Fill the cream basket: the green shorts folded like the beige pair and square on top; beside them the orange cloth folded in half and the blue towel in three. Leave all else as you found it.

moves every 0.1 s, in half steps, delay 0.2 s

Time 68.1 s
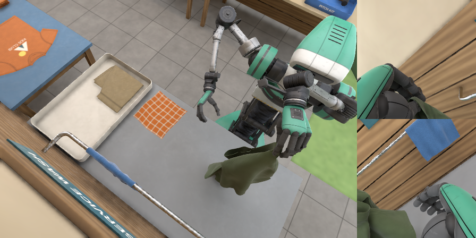C566 R557733361542526413410500456062t515508624i521585625m504585625r487585622l472588609e577693489 L583643292487574434524567570000t513452621i522446625m502445625r488452622l473450609e670667342

hold
hold
hold
hold
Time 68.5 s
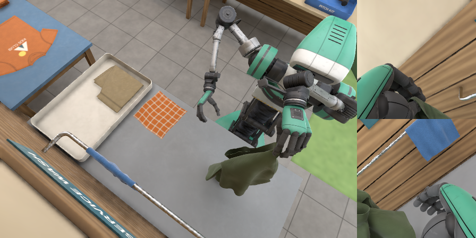C566 R557733361542526413410500456062t515508624i521585625m504585625r487585622l472588609e577693489 L583643292487574434524567570000t513452621i522446625m502445625r488452622l473450609e670667342

hold
hold
hold
hold
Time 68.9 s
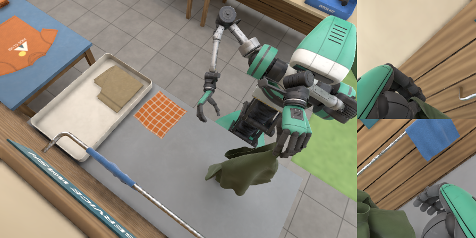C566 R557733361542526413410500456062t515508624i521585625m504585625r487585622l472588609e577693489 L583643292487574434524567570000t513452621i522446625m502445625r488452622l473450609e670667342

hold
hold
hold
hold
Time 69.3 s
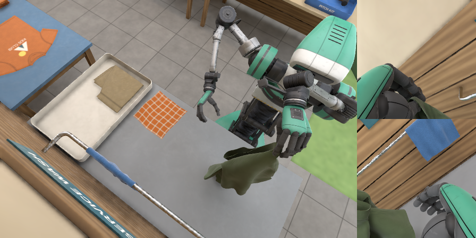C566 R557733361542526413410500456062t515508624i521585625m504585625r487585622l472588609e577693489 L583643292487574434524567570000t513452621i522446625m502445625r488452622l473450609e670667342

hold
hold
hold
hold
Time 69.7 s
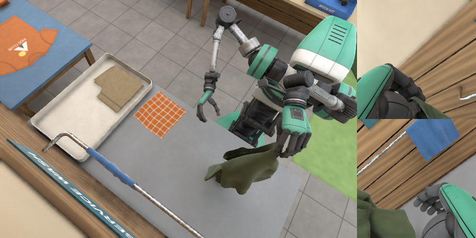C566 R557733361542526413410500456062t515508624i521585625m504585625r487585622l472588609e577693489 L583643292487574434524567570000t513452621i522446625m502445625r488452622l473450609e670667342

hold
hold
hold
hold
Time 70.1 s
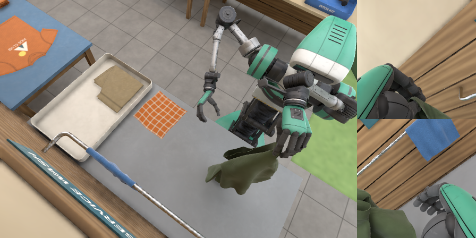C566 R557733361542526413410500456062t515508624i521585625m504585625r487585622l472588609e577693489 L583643292487574434524567570000t513452621i522446625m502445625r488452622l473450609e670667342

hold
hold
hold
hold
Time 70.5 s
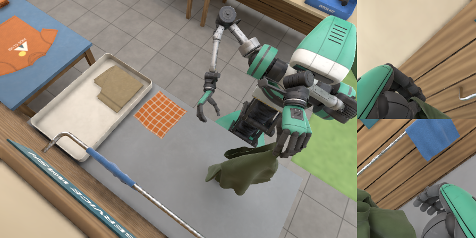C566 R557733361542526413410500456062t515508624i521585625m504585625r487585622l472588609e577693489 L583643292487574434524567570000t513452621i522446625m502445625r488452622l473450609e670667342

hold
hold
hold
hold
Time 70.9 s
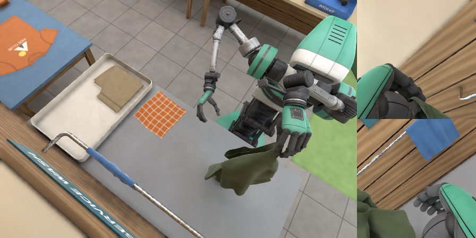C566 R557733361542526413410500456062t515508624i521585625m504585625r487585622l472588609e577693489 L583643292487574434524567570000t513452621i522446625m502445625r488452622l473450609e670667342

hold
hold
hold
hold
hold
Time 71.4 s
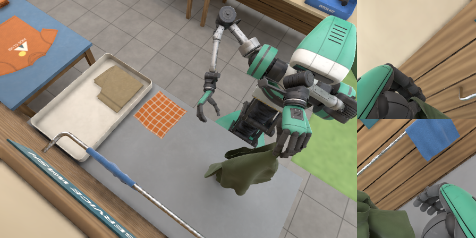C566 R557733361542526413410500456062t515508624i521585625m504585625r487585622l472588609e577693489 L583643292487574434524567570000t513452621i522446625m502445625r488452622l473450609e670667342

hold
hold
hold
hold
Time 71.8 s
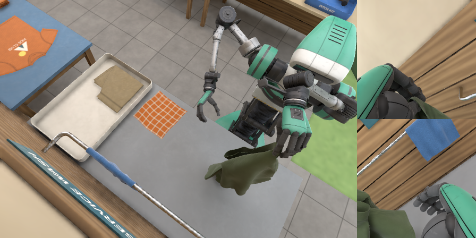C566 R557733361542526413410500456062t515508624i521585625m504585625r487585622l472588609e577693489 L583643292487574434524567570000t513452621i522446625m502445625r488452622l473450609e670667342

hold
hold
hold
hold
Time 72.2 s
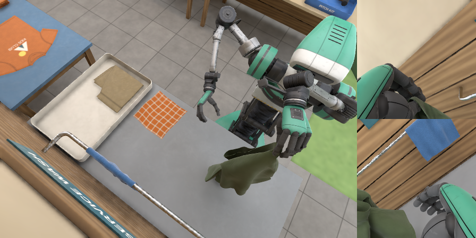C566 R557733361542526413410500456062t515508624i521585625m504585625r487585622l472588609e577693489 L583643292487574434524567570000t513452621i522446625m502445625r488452622l473450609e670667342

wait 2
R500498497
R501496492500498500500
R501492483500496500500
R501488477500492500500
